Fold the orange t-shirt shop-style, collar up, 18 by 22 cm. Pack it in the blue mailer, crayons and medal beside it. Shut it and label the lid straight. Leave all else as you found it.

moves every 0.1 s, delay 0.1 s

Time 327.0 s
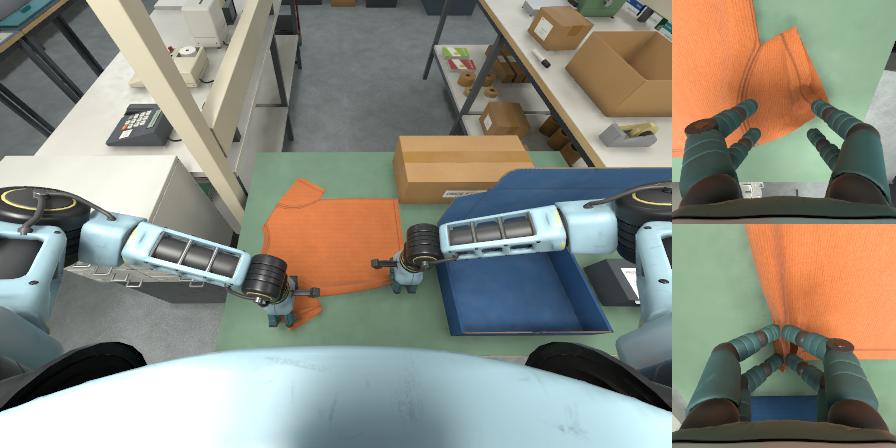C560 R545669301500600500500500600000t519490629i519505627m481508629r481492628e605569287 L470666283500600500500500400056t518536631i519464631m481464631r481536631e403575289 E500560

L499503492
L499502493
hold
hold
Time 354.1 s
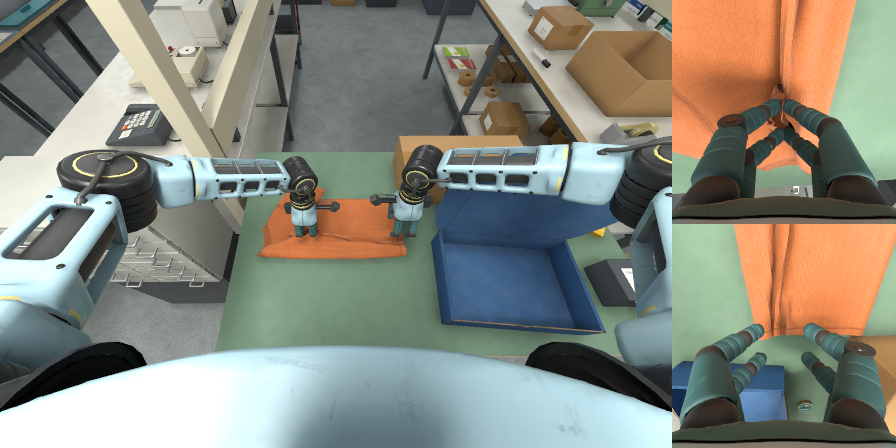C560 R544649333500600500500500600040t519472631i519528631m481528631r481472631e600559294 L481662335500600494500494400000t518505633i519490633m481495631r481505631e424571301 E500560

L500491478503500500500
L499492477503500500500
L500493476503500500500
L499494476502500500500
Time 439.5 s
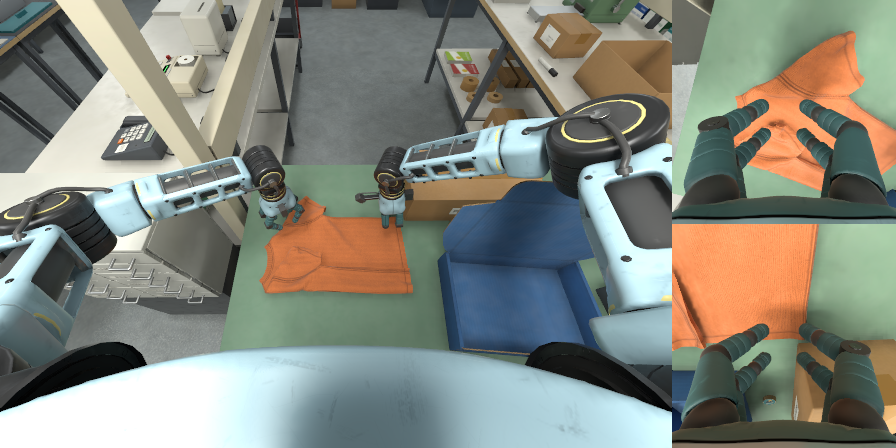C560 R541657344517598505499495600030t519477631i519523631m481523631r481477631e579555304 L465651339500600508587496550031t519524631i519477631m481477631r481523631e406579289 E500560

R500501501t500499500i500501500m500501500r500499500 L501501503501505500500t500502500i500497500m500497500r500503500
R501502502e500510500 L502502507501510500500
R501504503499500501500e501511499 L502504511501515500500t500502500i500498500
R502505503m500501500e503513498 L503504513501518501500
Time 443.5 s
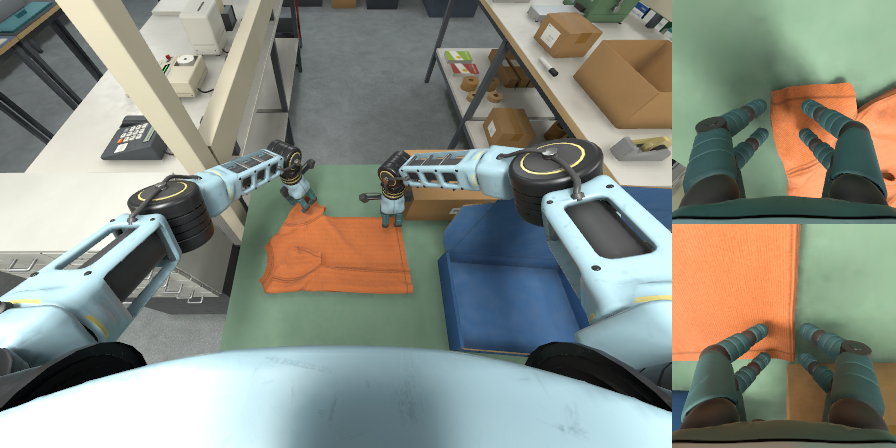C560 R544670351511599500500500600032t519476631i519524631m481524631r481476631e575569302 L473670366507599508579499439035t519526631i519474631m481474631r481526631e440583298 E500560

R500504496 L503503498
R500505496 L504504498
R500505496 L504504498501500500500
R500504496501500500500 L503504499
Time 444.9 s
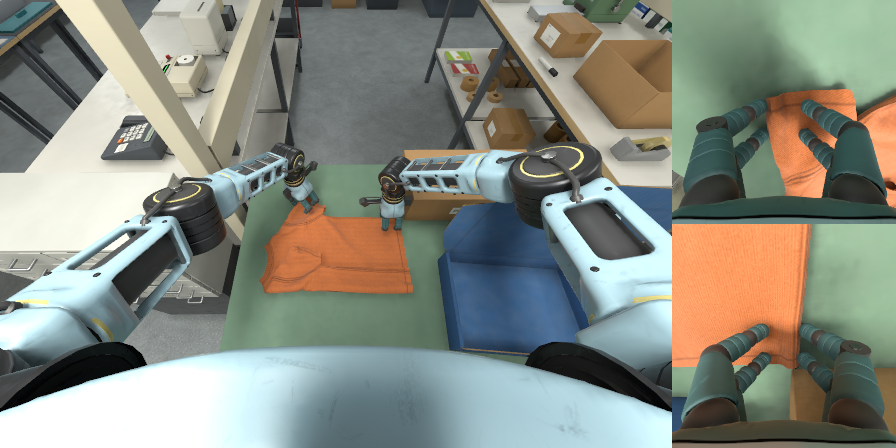C560 R544672350510599500500500600026t519479631i519522631m481521631r481479631e576570302 L474672367507599508579500438029t519522631i519478631m481477631r481524631e445584298 E500560

R500500499t500505500i500496500m500495500r500505500 Lt500495500i500506500m500506500r500495500
Rt500505500i500496500m500495500r500505500 L499500498t500495500i500506500m500506500r500495500
Rt500505500i500496500m500495500r500505500 Lt500495500i500506500r500495500
Rt500505500i500496500m500495500r500505500 Lt500495500i500506500m500506500r500495500
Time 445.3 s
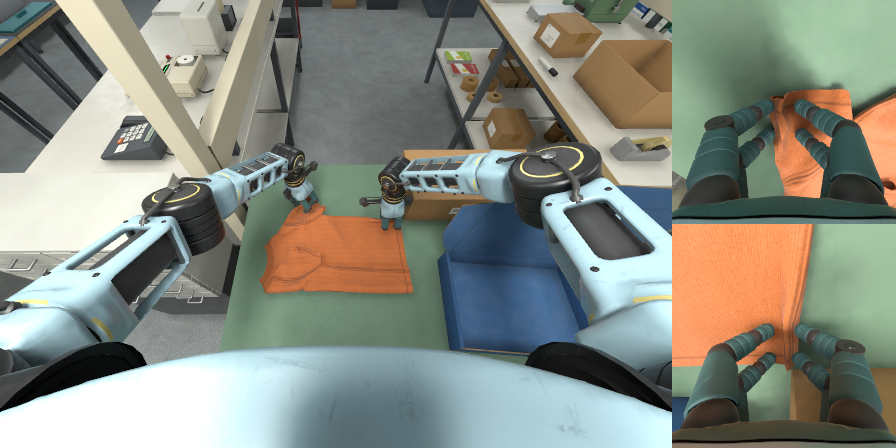C560 R544672350510599500500500600018t519483631i519518631m481516631r481484631e576570302 L474672367507599508579500439018t519517631i519483631m481483631r481521631e444584298 E500560

Rt500505500i500496500m500495500r500505500 Lt500495500i500506500m500506500r500495500
Rt500505500i500496500m500495500r500505500 Lt500495500i500506500m500506500r500494500
Rt500506500i500496500m500495500r500505500 Lt500495500i500506500m500506500
Rt500506500i500496500m500495500r500505500 L499500499t500495500i500506500m500506500r500494500
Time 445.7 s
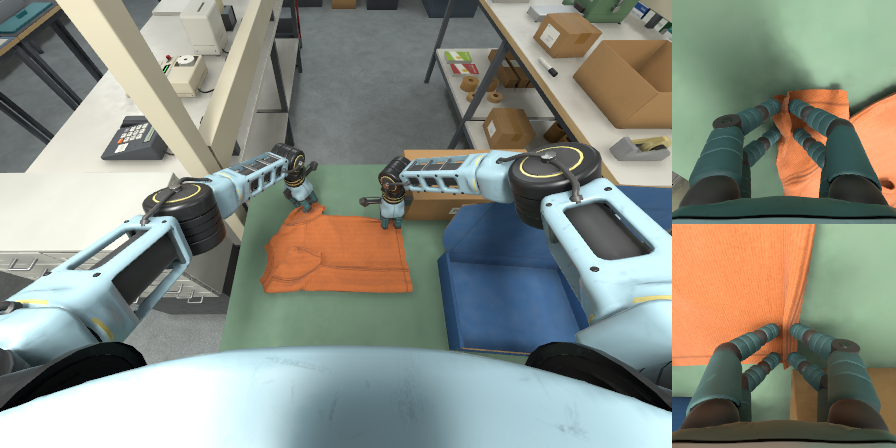C560 R544672350510599500500500600009t519488631i519514631m481511631r481489631e576570302 L474672367507599508579500439006t519512631i519490631m481489631r481518632e444584298 E500560

Rt500506500i500496500m500495500r500505500 Lt500495500i500506500m500506500r500493500
Rt500506499i500501500m500495500r500505500 Lt500494500i500506500m500506500
Rt500507499i500501500m500494499r500506499 Lt500493499i500507499m500506500r500492499
Rt500506499m500493499r500507499 Lt500496498i500505498m500502499r500496498
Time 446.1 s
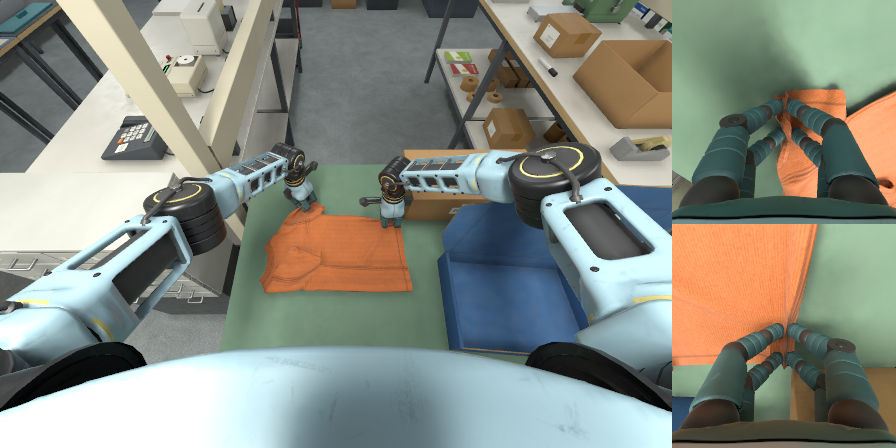C560 R544672350510599500500500600001t519495631i519512631m481508632r481492632e576570302 L474672367507599508579500439000t519508633i519492633m481496632r481514632e445584298 E500560

Rt500505500m500492499r500508499 Lt500487493i500519490m500515492r500482492
Rt500509495i500486495m500483492r500516492 Lt500478488i500532480m500527482r500469483
Rt500518489i500472486m500470481r500530481 Lt500472483i500539471m500534474r500462475
Rt500524483i500463476m500461470r500539470
Rt500525484i500464477m500461471 Li500538472
Rr500539471
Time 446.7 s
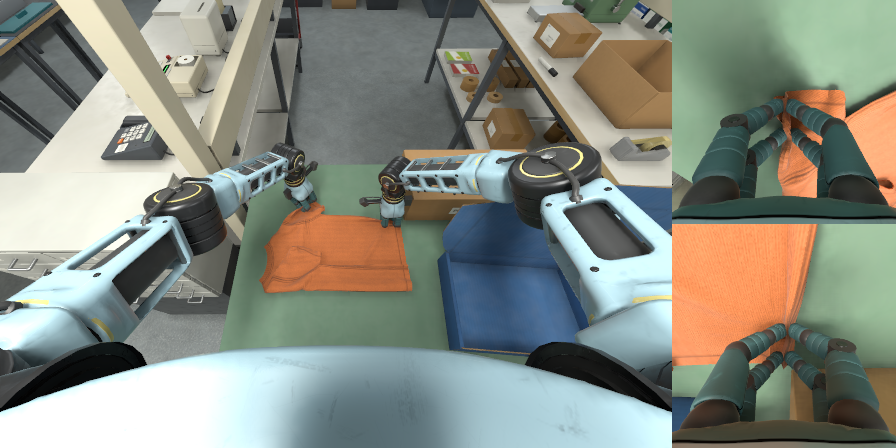C560 R544672350510599500500500600000t518497631i519511631m481508633r481492633e576570302 L474672367507599508579500439000t519508632i519493633m481497631r481513632e445584298 E500560

L500500498
R500500499
R500500498
L500500498
L501501497
R499500498
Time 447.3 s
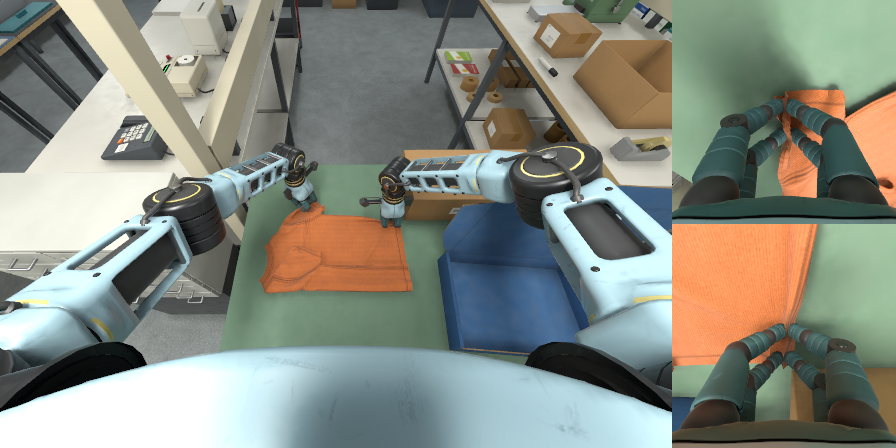C560 R544672349510599501500499600000t518497631i519511631m481508633r481492633e576570302 L475672367507599508579500439000t519508632i519493633m481497631r481513632e445584298 E500560

R499500498499500500500
L501501497
R500501497
L502501497
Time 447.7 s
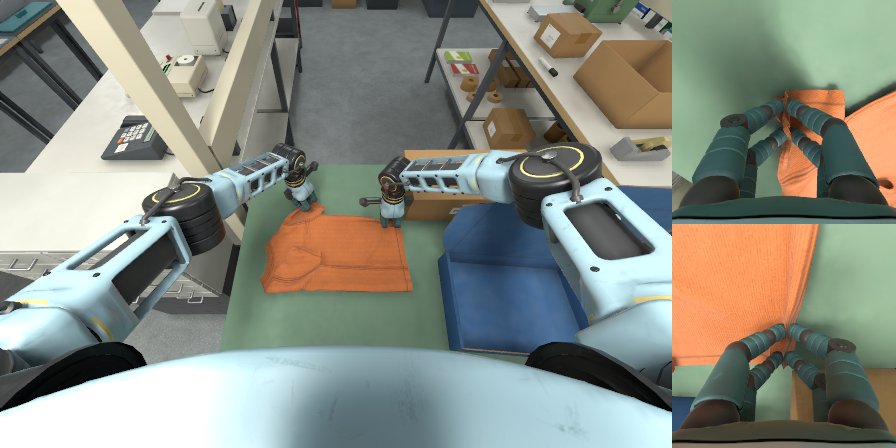C560 R544672349510599500500500600000t518497631i519511631m481508633r481492633e576570302 L475672366506599508579500438000t519508632i519493633m481497631r481513632e444584298 E500560

hold
hold
L501501497
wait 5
R500499499 L500498497
R500497499501500499500 L499496497501501499500
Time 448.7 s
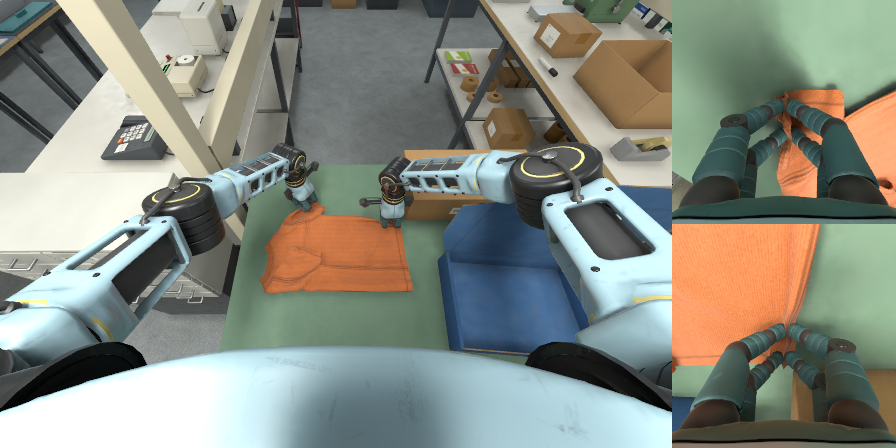C560 R544672349510599500500500600000t518497631i519511631m481508633r481492633e576570302 L475672366506599508579500438000t519508632i519493633m481497631r481513632e444584298 E500560

R500495499502500498500 L498494498502502499500
R500494500 L498492498502503498500
R500493500502500498500 L497491498502503498500
R500493500502500498500 L497491498502503498500
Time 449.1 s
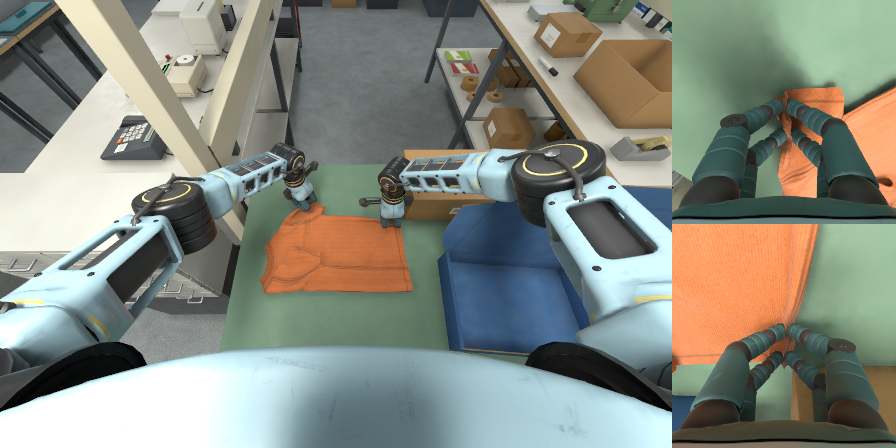C560 R544671349512599501500499600000t518497631i519511631m481508633r481492633e576568302 L475671366508599510577500437000t519508632i519493633m481497631r481513632e439584298 E500560

R500493500 L497492499502503499500
R500494500502500498500 L497492499502503499500
R500495500501500499500
L499496499501502499500
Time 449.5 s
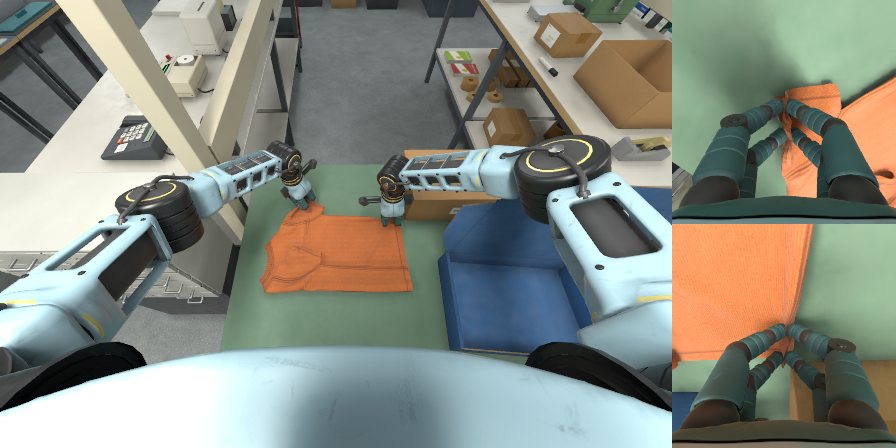C560 R544670349513599503500497600000t518497631i519511631m481508633r481492633e577567303 L474669366509599511576500435000t519508632i519493633m481497631r481513632e436583298 E500560

hold
hold
L500499498
hold
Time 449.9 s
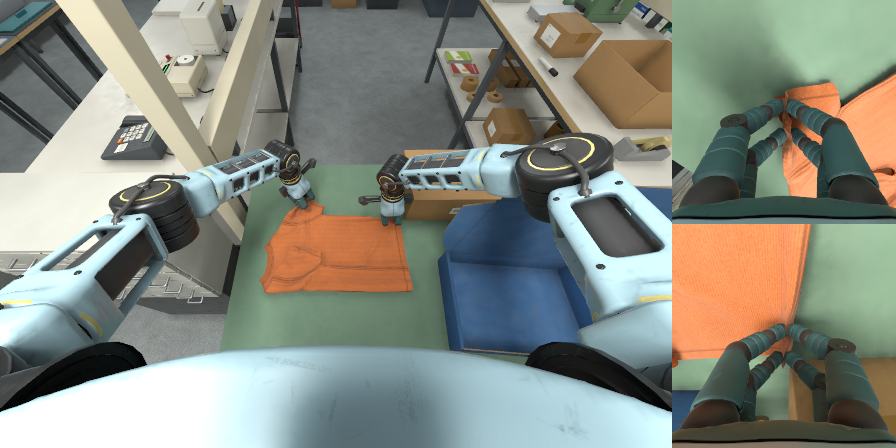C560 R544669350514599503500497600000t518497631i519511631m481508633r481492633e577567303 L474668366510599512574500433000t519508632i519493633m481497631r481513632e434583298 E500560

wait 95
R500498498501500498500 L499494496500504500500
R500498497501500497500 L499490494500507501500
R500497496502500495500e499502499 L498486492499511501500
R499496496502500495500e498503500 L498485491499513501500
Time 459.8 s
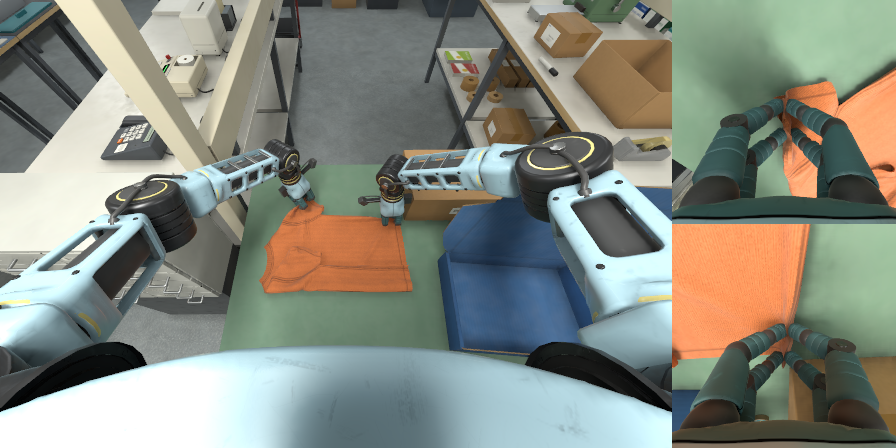C560 R544669349516599504499496600000t518497631i519511631m481508633r481492633e576566303 L474666365510599511571500430000t519508632i519493633m481497631r481513632e431582298 E500560

R499496495502499495500e498502500 L498484490499514501500
R499495495502499495500 L498483489499515501500
R500495494502500496500 L498483487499515501500
R500494493502500496500 L499484485499515501500
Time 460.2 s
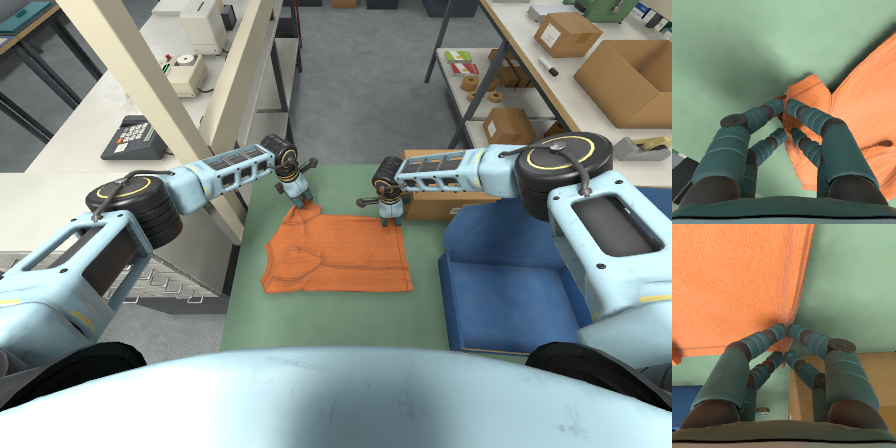C560 R544667348521598506498494600000t518497631i519511631m481508633r481492633e576566303 L473661363511599509560501420000t519508632i519493632m481497631r481513632e426580298 E500560

R500494492502500497500 L499484483499516501500
R500494492502499497500 L500484483499516501500
R500494492502499497500 L500484482499517501500
R500494491502500497500e502499500 L500484482499517502500
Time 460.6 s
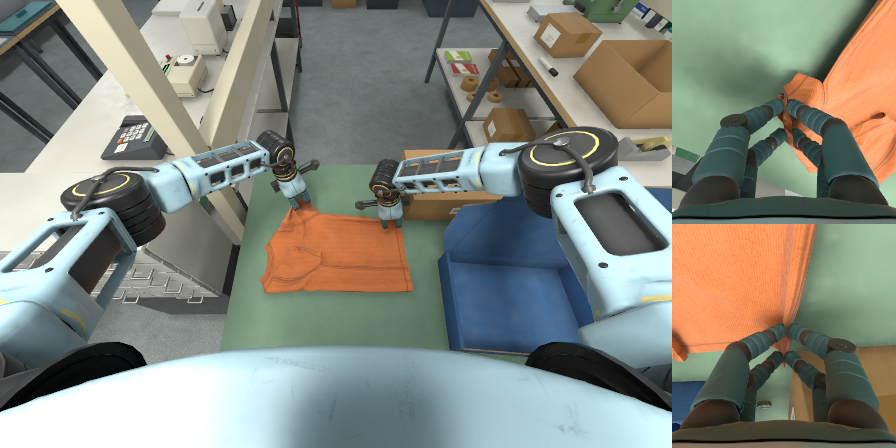C560 R544666346524597509498492600000t518497631i519511631m481508633r481492633e577564303 L473657358511599506545501411000t519508632i519493632m481497631r481513632e421577297 E500560

R500495490502500496500e504502498 L500487479499517502500
R500495490502500497500e505504498 L500489477499517502500
R500496489502499497500 L500490476499517502500
R500496490502499497500 L500491476499517502500
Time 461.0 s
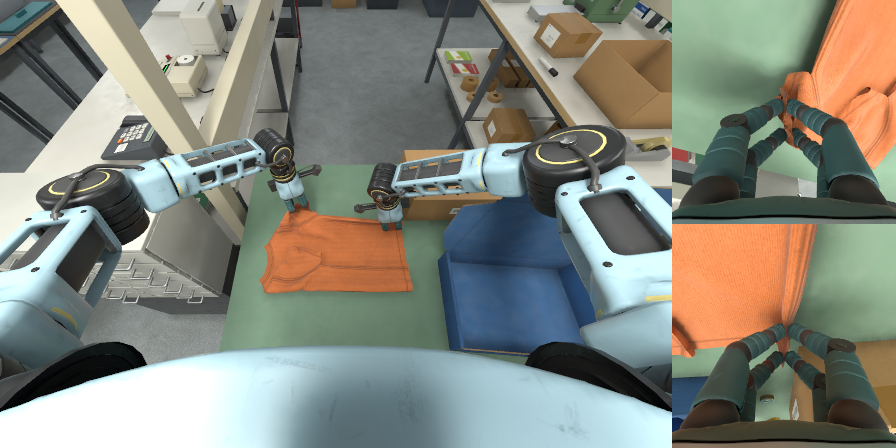C560 R544664344528595511497490599000t518497631i519511631m481508633r481492633e578564303 L473653351510599504527501404000t519508632i519493632m481497631r481513632e416575296 E500560

R500497489502499497500 L500491475499517501500
R500497489502500497500 L500492475499517501500
R500498489502500498500 L500495474499517502500
R499499488502500498500 L500498474499517502500
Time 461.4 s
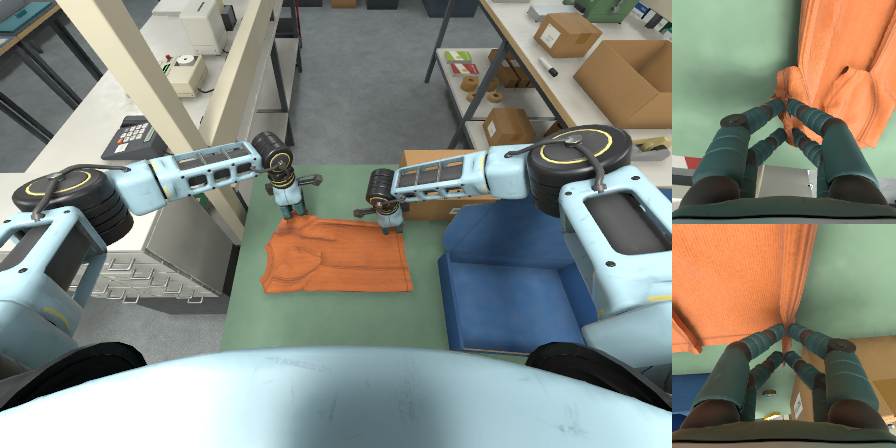C560 R544664341530594513496488599000t518497631i519511631m481508633r481492633e579564303 L473650345509600502511501401000t519508632i519493632m481497631r481513632e413574295 E500560

R500500489502499499500 L500499474500517502500
R500500489502499499500 L500500474500517502500
R501500489 L500501474500517502500
R500500489502499499500 L500502474499517502500
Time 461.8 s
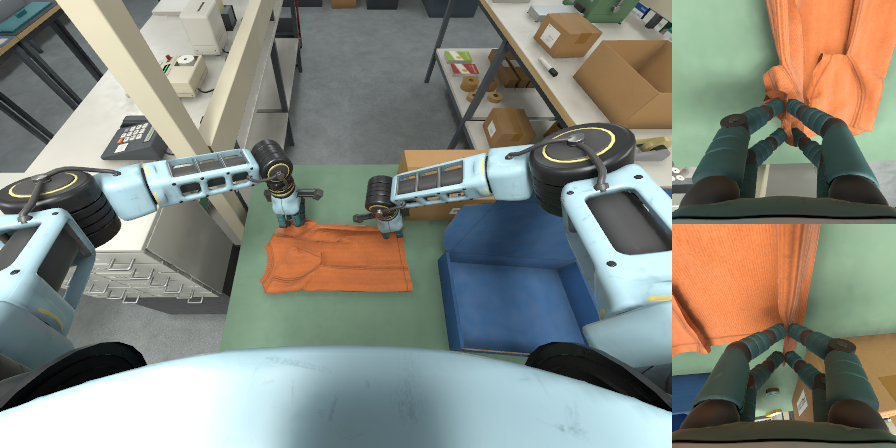C560 R544664337532594516495485599000t518497631i519511631m481508633r481492633e579563303 L473650336507600500490501400000t519508632i519493632m481497631r481513632e409573293 E500560

R500501489502500500500 L500504475500517501500
R500502490502500500500e504505498 L500506477500517501500
R500503490502500500500e507509496 L500508477500516501500
R500503490502499500500e507510496 L500508478500516502500
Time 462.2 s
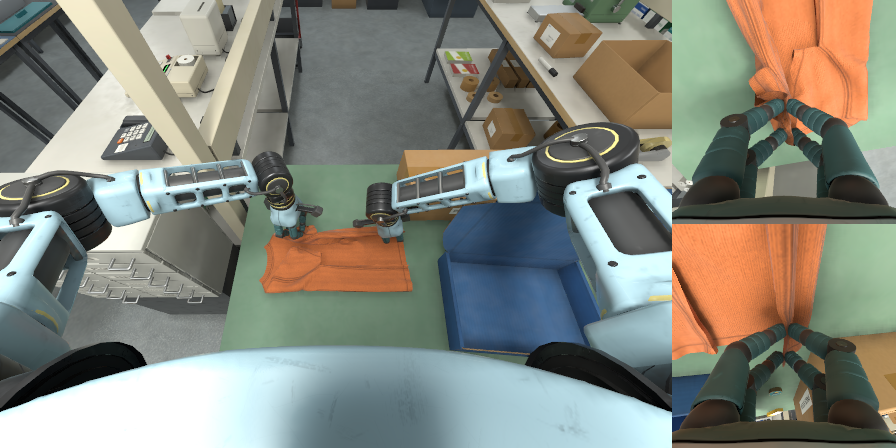C560 R544664334532593517494483598000t518497631i519511631m481508633r481492633e581564302 L473651328505600499472501404000t519508632i519493632m481497631r481513632e407574292 E500560

R500503490502499500500 L500508478500515502500
R501503491502499500500 L500509479500515502500
R501503492 L500510481500515501500
R500504492502500500500 L500511483500515501500
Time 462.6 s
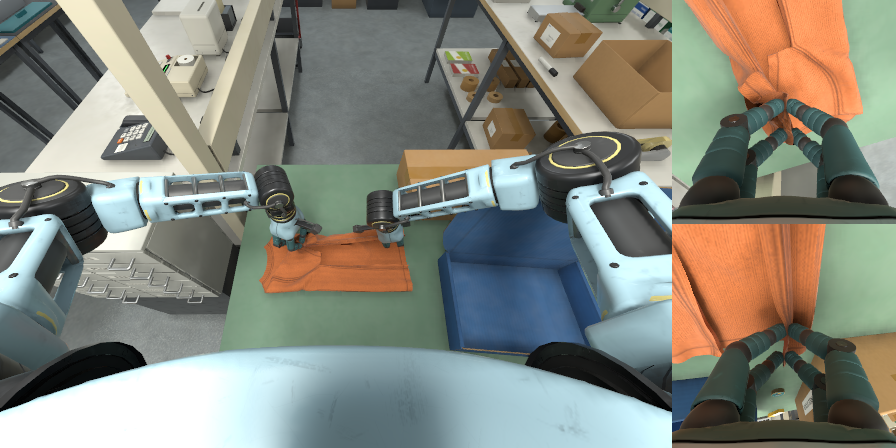C560 R544665332532593520493481598000t518497631i519511631m481508633r481492633e582565302 L473654323503600499458500409000t519508632i519493632m481497631r481513632e406574291 E500560

R500505493 L500512484500514501500r500463476
R500505494502499500500 L501512486501514501500
R500505494 L501512487501513501500
R500504494502499500500 L501511487501512501500
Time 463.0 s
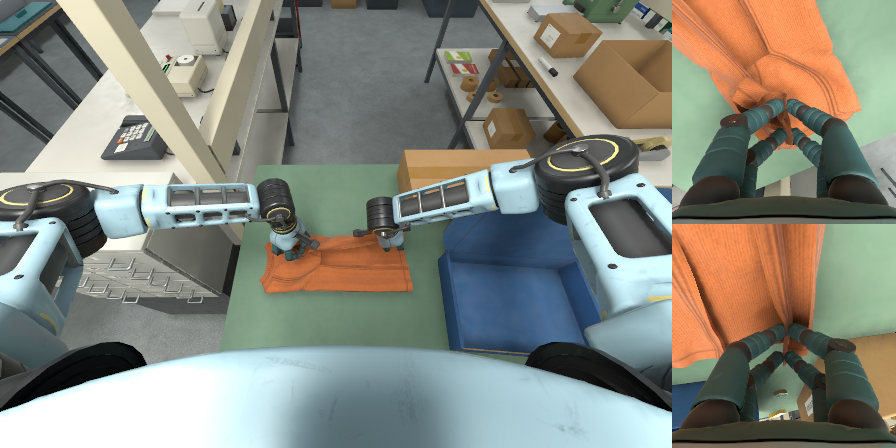C560 R544666330532592521493480598000t518497631i519511631m481508633r481493633e582566301 L473658318502600499444500417000t519508632i519493632m481497631r481513632e406575291 E500560

hold
L500504494500505501500
hold
L500500499500501500500
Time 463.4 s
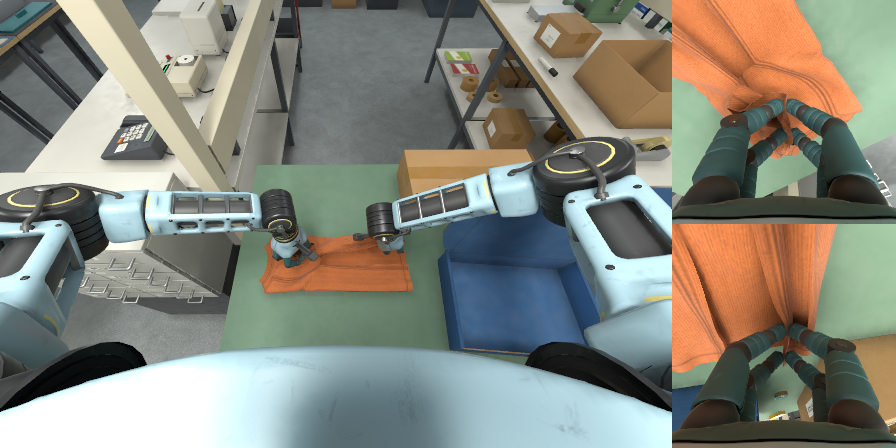C560 R544667329532592523492478597000t518497631i519511631m481508633r481493633e582567301 L473660315501600499436500423000t519508632i519493632m481497631r481513632e407576291 E500560

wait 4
L500500499
L500500500
hold
L500500500
